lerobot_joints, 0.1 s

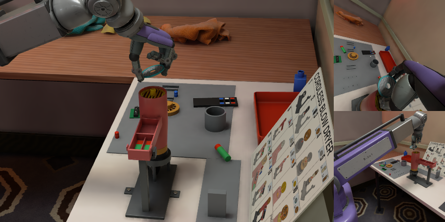R joints -8 113 123 25 -85 -39, 657 180 265, -1 0 -100, 62 79 0, 44, tips 14 14 122, 23 76 123, 6 70 122, -8 28 64, -17 31 57. Torso joints 498. Base. Camera 1076 -865 795, -31 82 -49, 94 33 -4
{"j1.pos": -8.4, "j2.pos": 112.5, "j3.pos": 123.3, "j4.pos": 24.8, "j5.pos": -84.7, "j6.pos": -39.3, "grip.pos": 47, "thumb_x.pos": 13.9, "thumb_y.pos": 14.4, "thumb_z.pos": 122.2, "index_x.pos": 23.4, "index_y.pos": 75.8, "index_z.pos": 122.9, "middle_x.pos": 6.0, "middle_y.pos": 70.2, "middle_z.pos": 122.2, "ring_x.pos": -7.6, "ring_y.pos": 28.2, "ring_z.pos": 64.1, "little_x.pos": -16.9, "little_y.pos": 31.0, "little_z.pos": 56.5, "t1.pos": 497.8, "forward.pos": 0.0, "left.pos": 0.0, "turn_left.pos": 0.0}

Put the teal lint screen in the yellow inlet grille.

{"j1.pos": -6.3, "j2.pos": 111.8, "j3.pos": 121.8, "j4.pos": 25.1, "j5.pos": -84.4, "j6.pos": -40.3, "grip.pos": 31, "thumb_x.pos": 16.8, "thumb_y.pos": 28.3, "thumb_z.pos": 119.2, "index_x.pos": 22.4, "index_y.pos": 66.4, "index_z.pos": 121.9, "middle_x.pos": 6.1, "middle_y.pos": 68.4, "middle_z.pos": 121.7, "ring_x.pos": -7.8, "ring_y.pos": 28.3, "ring_z.pos": 62.7, "little_x.pos": -16.5, "little_y.pos": 31.1, "little_z.pos": 57.1, "t1.pos": 497.8, "forward.pos": 0.0, "left.pos": 0.1, "turn_left.pos": 0.0}
